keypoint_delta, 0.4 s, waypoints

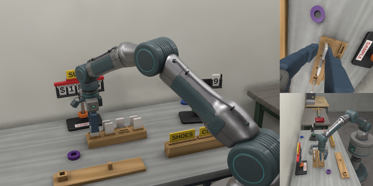R -221 659 1152, 0 100 0, -28 0 96, 24. Base. Camera 747, -1 40 92, 100 4 0

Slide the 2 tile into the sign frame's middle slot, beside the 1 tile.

R501500500493501523506501477 B500500500
